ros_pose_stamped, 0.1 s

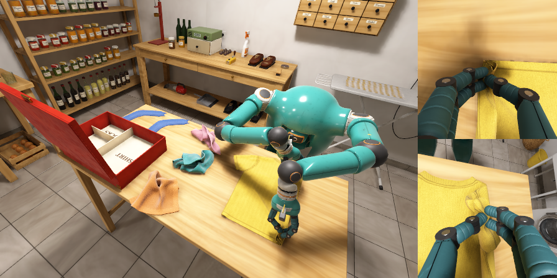R 389 45 97, -44 43 -79, 4 88 47, 0, tips 0 -8 145, 12 4 146, -12 3 146. L 686 74 44, 26 23 -94, 3 -97 -23, 0, tips 0 4 142, 12 -7 144, -12 -7 144. Base. Camera 1116 -7 714, -68 -37 -63, -51 86 5
right_pose: {position: {x: 0.3890, y: 0.0452, z: 0.0974}, orientation: {x: 0.037, y: -0.944, z: -0.238, w: 0.223}}
right_gripper: {position: 0.0000}
right_thumb: {thumb_x: 0.0000, thumb_y: -0.0085, thumb_z: 0.1449}
right_index: {index_x: 0.0115, index_y: 0.0037, index_z: 0.1461}
right_middle: {middle_x: -0.0115, middle_y: 0.0030, middle_z: 0.1460}
left_pose: {position: {x: 0.6857, y: 0.0742, z: 0.0439}, orientation: {x: -0.984, y: 0.002, z: -0.134, w: 0.115}}
left_gripper: {position: 0.0000}
left_thumb: {thumb_x: 0.0000, thumb_y: 0.0041, thumb_z: 0.1416}
left_index: {index_x: 0.0115, index_y: -0.0066, index_z: 0.1443}
left_middle: {middle_x: -0.0115, middle_y: -0.0072, middle_z: 0.1445}
base: {forward: 0.0000, left: 0.0000, turn_left: 0.000}

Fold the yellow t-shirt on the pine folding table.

right_pose: {position: {x: 0.3888, y: 0.0310, z: 0.0939}, orientation: {x: 0.068, y: -0.939, z: -0.258, w: 0.217}}
right_gripper: {position: 0.0004}
right_thumb: {thumb_x: 0.0000, thumb_y: 0.0165, thumb_z: 0.1299}
right_index: {index_x: 0.0115, index_y: -0.0162, index_z: 0.1352}
right_middle: {middle_x: -0.0115, middle_y: -0.0168, middle_z: 0.1352}
left_pose: {position: {x: 0.6861, y: 0.0707, z: 0.0436}, orientation: {x: -0.981, y: 0.002, z: -0.137, w: 0.135}}
left_thumb: {thumb_x: 0.0000, thumb_y: -0.0128, thumb_z: 0.1315}
left_index: {index_x: 0.0115, index_y: 0.0091, index_z: 0.1364}
left_middle: {middle_x: -0.0115, middle_y: 0.0088, middle_z: 0.1364}
base: {forward: 0.0000, left: -0.0001, turn_left: 0.000}
